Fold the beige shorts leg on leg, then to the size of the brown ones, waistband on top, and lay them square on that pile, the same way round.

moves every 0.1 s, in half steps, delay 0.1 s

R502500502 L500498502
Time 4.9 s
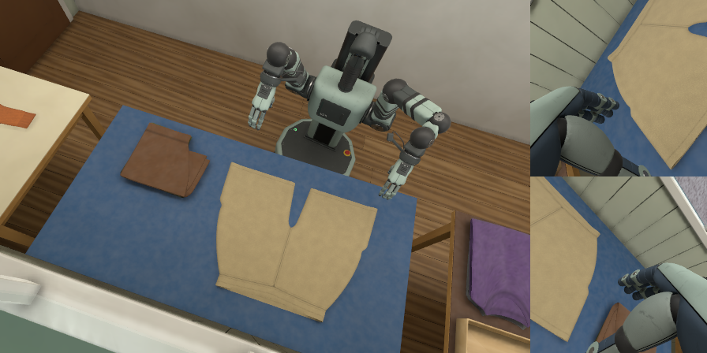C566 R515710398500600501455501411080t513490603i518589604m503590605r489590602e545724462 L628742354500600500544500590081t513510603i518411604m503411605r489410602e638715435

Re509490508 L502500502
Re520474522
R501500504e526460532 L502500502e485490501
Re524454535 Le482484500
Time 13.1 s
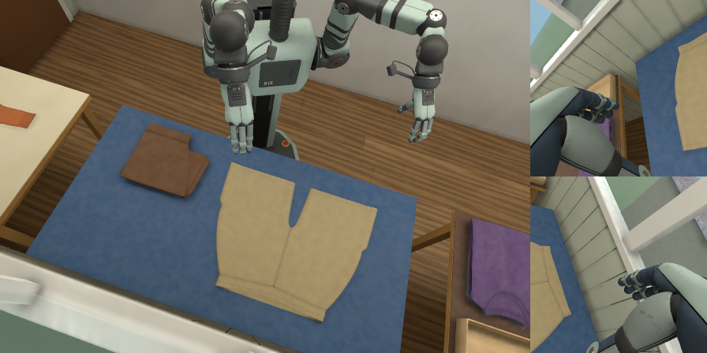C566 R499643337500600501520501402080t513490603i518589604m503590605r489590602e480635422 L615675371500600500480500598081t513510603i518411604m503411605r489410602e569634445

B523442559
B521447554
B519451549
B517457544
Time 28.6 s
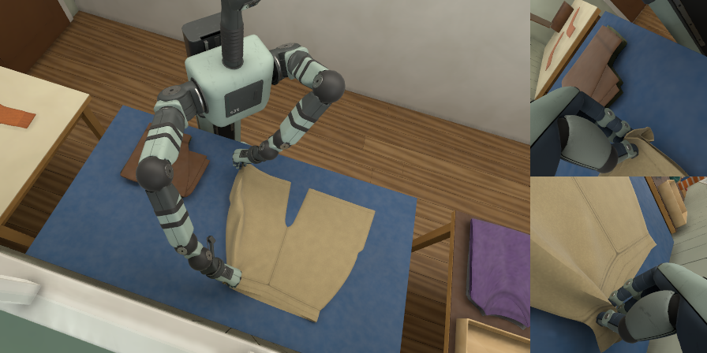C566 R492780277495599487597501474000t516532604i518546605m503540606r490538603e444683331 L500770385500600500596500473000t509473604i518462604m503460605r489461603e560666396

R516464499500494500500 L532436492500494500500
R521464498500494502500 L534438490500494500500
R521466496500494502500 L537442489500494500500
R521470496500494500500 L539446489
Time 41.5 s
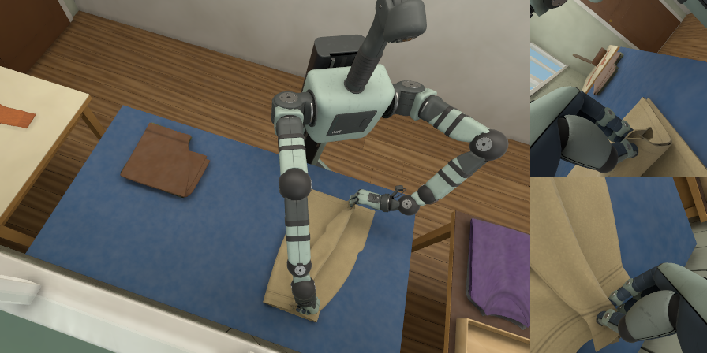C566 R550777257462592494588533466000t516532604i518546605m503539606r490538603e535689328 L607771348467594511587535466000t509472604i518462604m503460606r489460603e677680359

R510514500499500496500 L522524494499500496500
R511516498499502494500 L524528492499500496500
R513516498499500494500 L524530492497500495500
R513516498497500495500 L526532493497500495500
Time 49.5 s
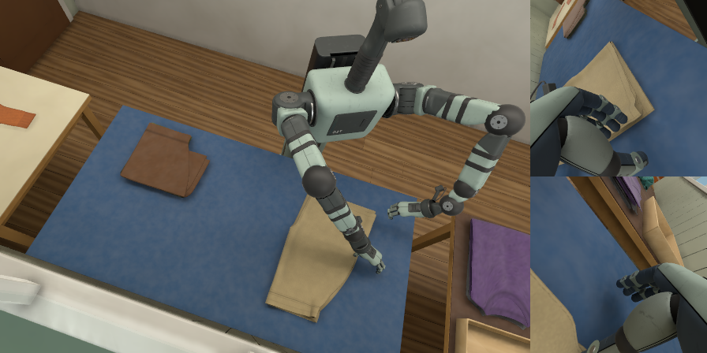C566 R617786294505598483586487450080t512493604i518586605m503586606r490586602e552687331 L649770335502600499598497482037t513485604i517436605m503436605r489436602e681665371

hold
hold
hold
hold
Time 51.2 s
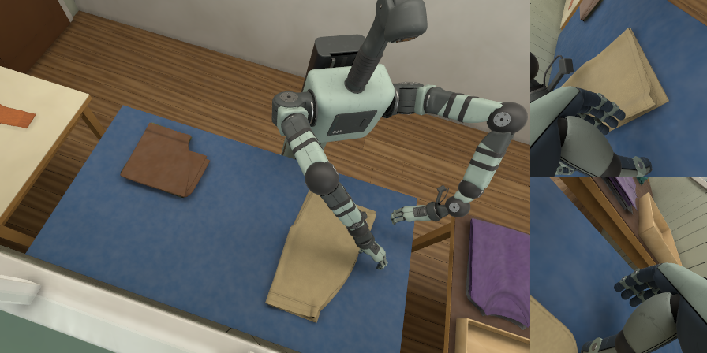C566 R619782296505599486582488445061t513503605i518577606m504577606r490576602e552684332 L650767329501600500600499498050t513492604i517429605m503429605r489429602e684666373

R492474490504512499500t500501500i500501500m500500499 L500492459502472502500t500501500
R490476490504512499500t500510500i500498500m500497500 L499492455502470502500
R490476488505510497500t500501500i500500499m500499500 L497494455502468502500
R489476486505510497500t500505500i500498500m500498500 L497496453502468502500e508522491
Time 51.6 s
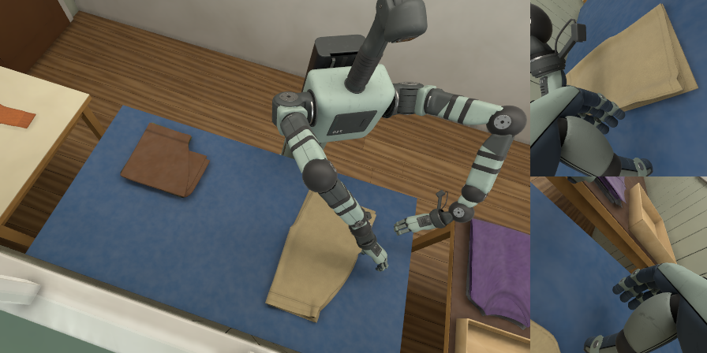C566 R618777294505599488578488438054t512507605i518574606m504574605r490573602e550681332 L650766320499600502598500519052t513493604i517429605m503429605r489428602e685669372

R487476481506512499500t500496500 L495496450502466502500
R487478481506514499500t500497500i500499500 L494496450500464502500
R485480481505514497500 L489496451500464502500
R484482478505512497500 L487496451502466502500
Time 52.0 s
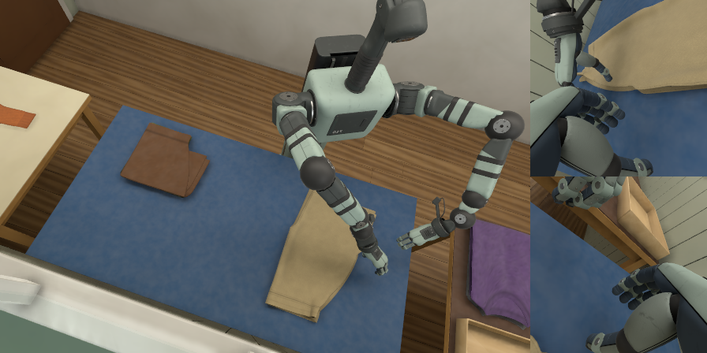C566 R616773290506599492572490431051t512508605i518572606m504572605r490573602e548678333 L650766309497600502590502543052t513493604i517429605m503429605r489428602e686673370

R482484476505512497500 L485498450502464502500
R483486474504512499500 L485500450502464502500
R481488472506514499500 L483502452502464502500
R481490472507514497500 L481500451502464502500
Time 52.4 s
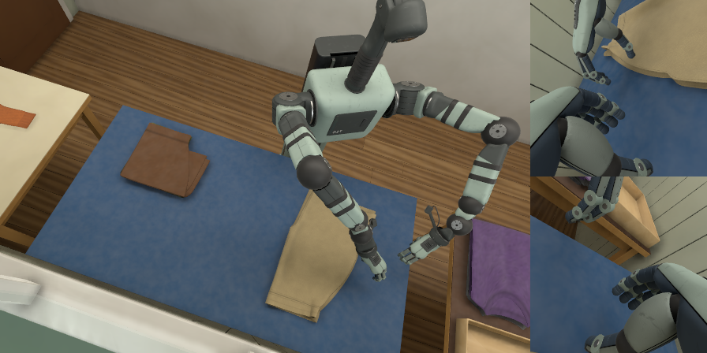C566 R612770285507600495565491424052t512507605i518571605m504572605r490573602e546677333 L647766298495600503576502565052t513493604i517429605m503429605r489428602e684675367

R479494471505512497500 L481502453500464502500
R478496469504512499500 L479502453500464502500
R478496467504512499500 L476504455502466502500
R478498469505512497500 L478504457502468502500
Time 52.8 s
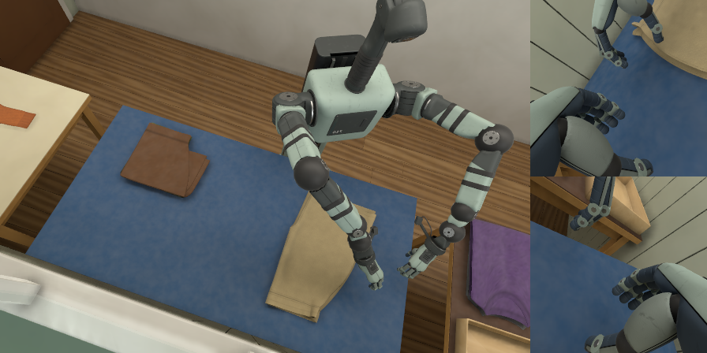C566 R608768278508600498557494418052t512507605i518571605m504572605r490573602e544678332 L643766288492600502556503583052t513493604i517429605m503429605r489428602e679678362

R478500469505512497500 L477506459502468502500
R478500469504512499500 L475506460500470502500
R479502469504510499500 L474506464500472502500
R479502471504510499500 L476506467502472502500
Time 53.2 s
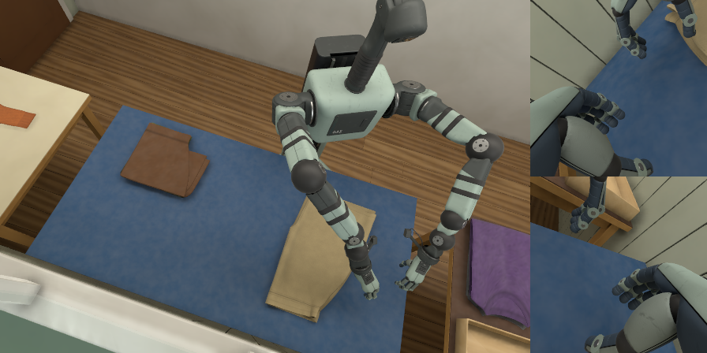C566 R604769272510600501550496413052t512507605i518571605m504572605r490573602e543680331 L638768278490599501535502594052t513493604i517429605m503429605r489428602e672681356

R481504472502510498500 L478506469502474500500
R481504474502510498500 L477506471500476500500
R482504476502508498500 L479506473500478500500
R484504478502506498500 L480504478500480502500
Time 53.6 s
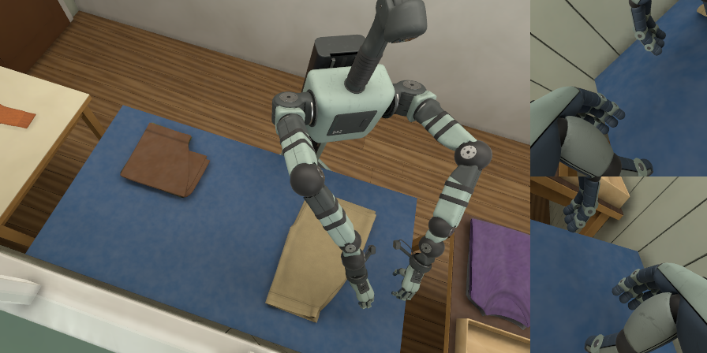C566 R600770265511599503543498410052t512507605i518571605m504572605r490573602e542683330 L633770271488599500516501599052t513493604i517429605m503429605r489428602e664684352

R490504488 L488502489
R496500497500502500500 L496500497500496500500
hold
hold
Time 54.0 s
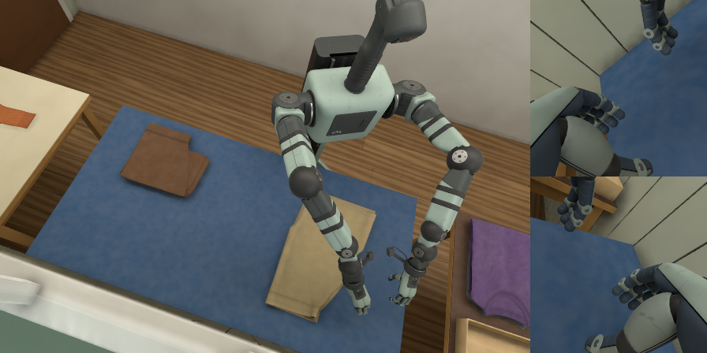C566 R597771262512599504540499408052t512507605i518571605m504572605r490573602e542685329 L630771267488599500507501600052t513493604i517429605m503429605r489428602e660686350

L499498504
hold
B500501496
B502503486
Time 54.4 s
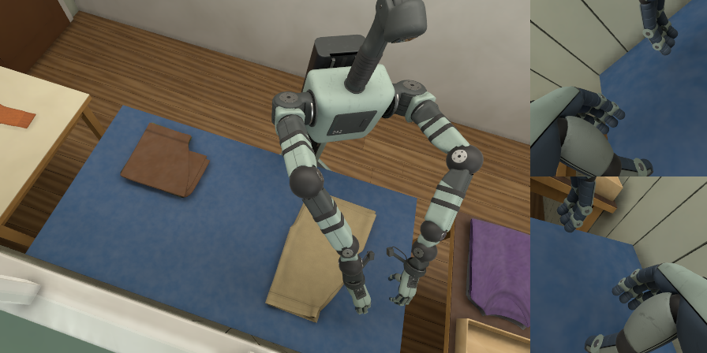C566 R597771262511599504540499408052t512507605i518571605m504572605r490573602e542685329 L630770268488599500507501600052t513493604i517429605m503429605r489428602e660686350

B504507471
B506511457
B507514444
B508515435
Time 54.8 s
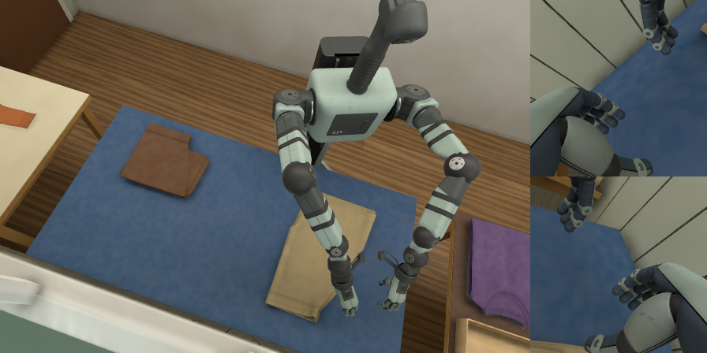C566 R585771260512599503531499405052t512507605i518571605m504572605r490573602e538685332 L618770263488599501517501599052t513493604i517429605m503429605r489428602e656686343

B509517429
B510517426
B510517427
B509516433
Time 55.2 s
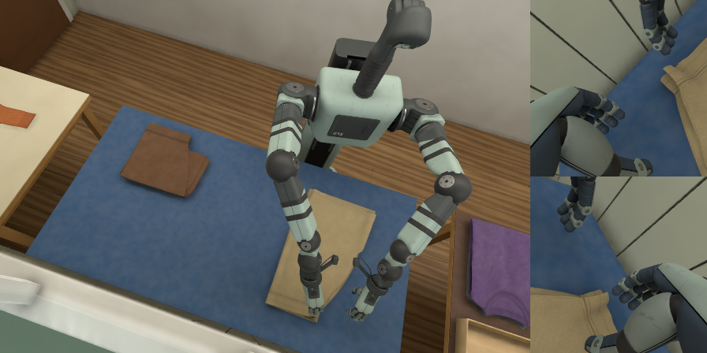C566 R558771261512599500510499401052t512507605i518571605m504572605r490573602e527685341 L590770256488599503537501593052t513493604i517429605m503429605r489428602e645686328

B508514441
B506511453
B504508467
B502505481
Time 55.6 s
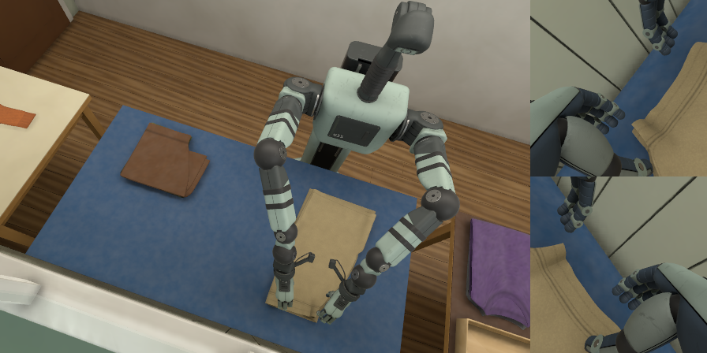C566 R537771265512599498494499400052t512507605i518571605m504572605r490573602e519685350 L569771255489599505551501586052t513493604i517429605m503429605r489428602e633686316

hold
hold
hold
hold
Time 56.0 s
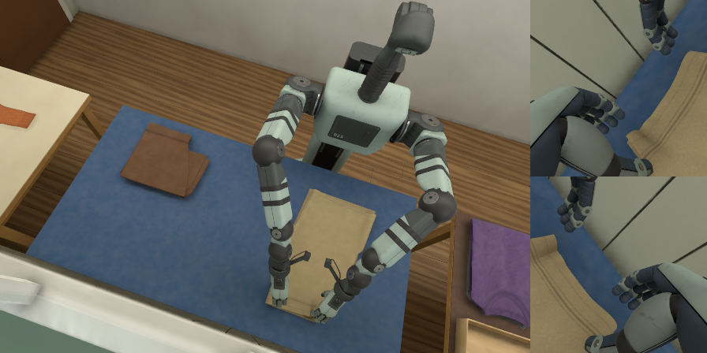C566 R535770266512599498492499400052t512507605i518571605m504572605r490573602e518685352 L566770256489599505553501585052t513493604i517429605m503429605r489428602e631686314

R500510502 L500510502
R500524500 L498524502
R498534500 L496534501
R496540499 L496538499
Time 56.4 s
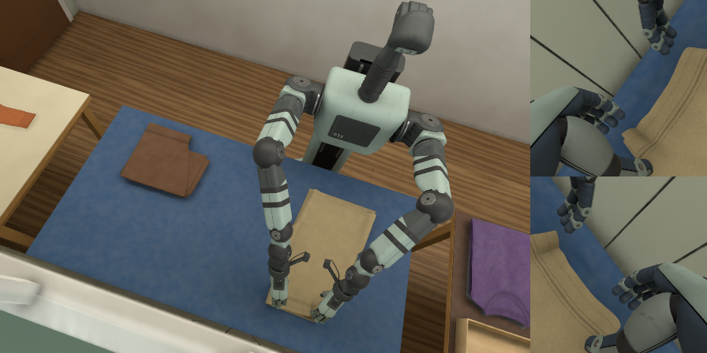C566 R535774266512599498492499400052t512507605i518571605m504572605r490573602e518687351 L566774255489599506553501585052t513493604i517429605m503429605r489428602e630688314

R496540499 L496540499
R498538500 L496540501
R498534500 L496534501
R498530500 L498528502
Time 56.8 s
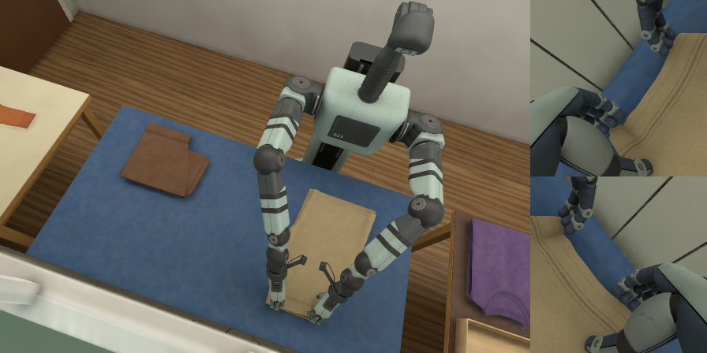C566 R534783265512599498492499400052t512507605i518571605m504572605r490573602e519694349 L564783255489599506553501585052t513493604i517429605m503429605r489428602e627694313

R500516500500498500500 L500516502
hold
hold
L501500504
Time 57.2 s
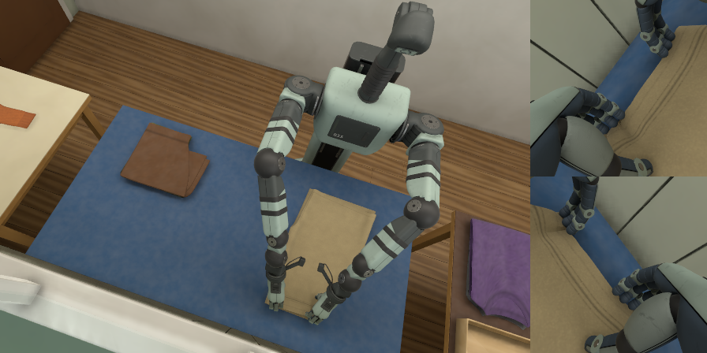C566 R533786265512599498493499400052t512507605i518571605m504572605r490573602e520697349 L564786255489599505553501585052t513493604i517429605m503429605r489428602e626698313

hold
hold
hold
L502500502m500499501
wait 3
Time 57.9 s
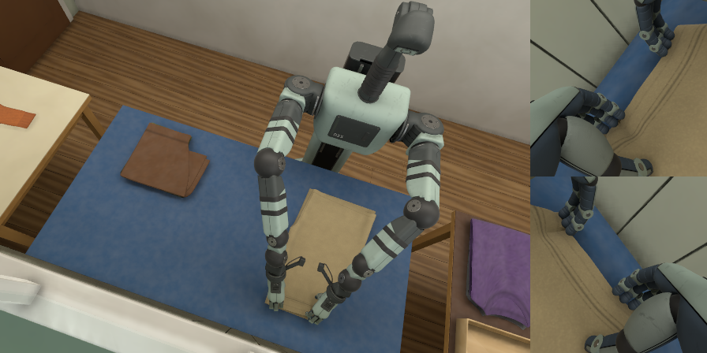C566 R533786265512599498493499400052t512507605i518571605m504572605r490573602e520697349 L564786255489599505553501585052t513493604i517429605m503428606r489428602e626698313

hold
R501504504 L502502502
R501512504 L502508502500498500500
R502514502 L502510502
R500508502 Lm500500499
R500504502 L502502502
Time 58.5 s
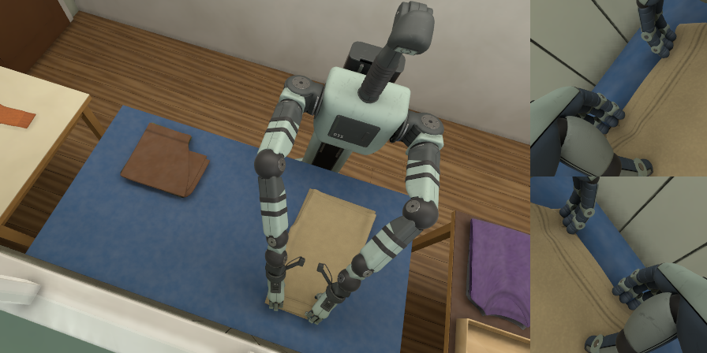C566 R534788265512599498493499400052t512507605i518571605m504572605r490573602e520699348 L564787255489599505553501585052t513493604i517429605m504428606r489428602e626699313

R500504502 L502502502
R502506502 L502502502
R502506502 L502504502
hold
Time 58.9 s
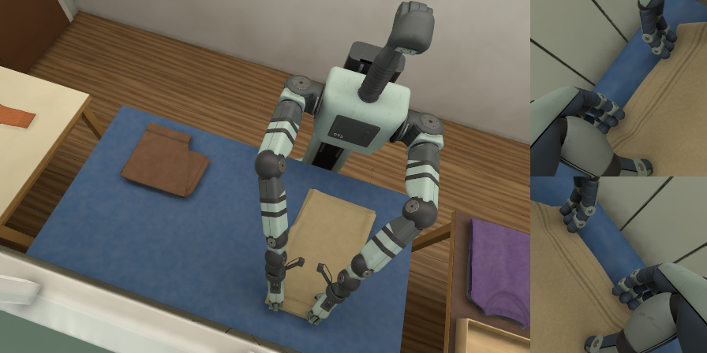C566 R533789265512599498493499400052t512507605i518571605m504572605r490572602e520700348 L564788255489599505553502585052t513493604i517429605m504428605r489428602e626700313

R501506504 L502504502m499501501
hold
Ri500501500 L502504502
Rm499500501
hold
Ri500500501 Lt500499500
Rt500504500i500496500m500496500r500496500 Lt500496500i500504500m500504500r500504500
Rt500505500i500495500m500495500r500495500 L502506502t500495500i500505500m500505500r500505500
Ri500496500m500495500 Lt500495500r500505500
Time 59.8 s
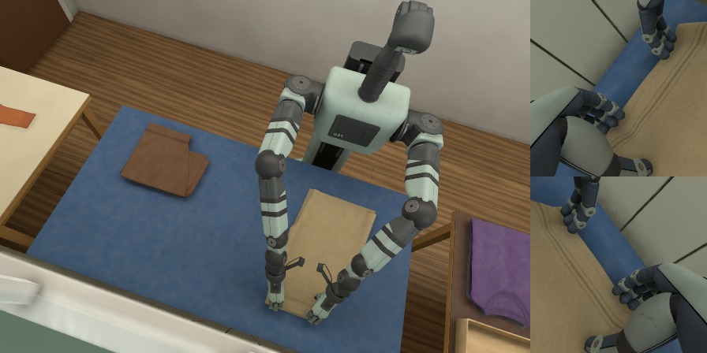C566 R534789265512599498493499400052t512507605i518571606m503571605r490572602e520700348 L564788255489599505553502585051t513492604i517429605m503429605r489428602e626700313

R499508504i500495500m500495500r500495500 Lt500495500i500505500m500505500r500505500
Rt500505500i500495500m500495500r500495500 L503506505t500496500i500505500r500505500
R499506504i500495500m500495500r500495500 Lt500496500i500505500m500504500r500505500
Ri500495500m500495500r500495500 L504508503t500496500i500505500m499504501r500505500
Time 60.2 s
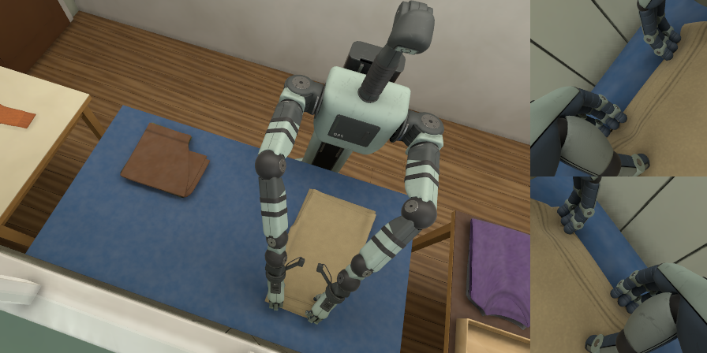C566 R534789265512599498493499400045t512508605i518566606m504566605r490566602e520700348 L564788254489599504553502585040t513487604i517435605m504433605r489434602e625700313

Ri500494500m500495500r499495500 Lt500496500i500505500m499504501r500505500
Rt500505500i500494500m500495500r499495500 Lt500496500i500505500m499504501r500505500
R499508504i500494500m499495500r500495500 Lt500496500i500505500m500505500r500505500
Rt500506500i500493500m499495500r500494500 Lt500495500i500506500m500505500r500505500
